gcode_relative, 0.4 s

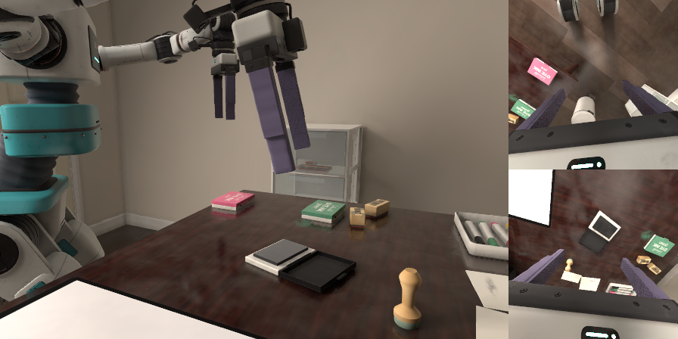R 434 -598 182, 23 -7 -97, 58 81 8, 128. L 484 -20 212, 0 0 -100, 0 100 0, 128. Camera 236 -1011 242, 32 93 -19, 95 -33 0

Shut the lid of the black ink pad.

T1 G91 G1 X21.5 Y-16.3 Z-58.2 A4.0 B5.8 C-13.6 S128.0
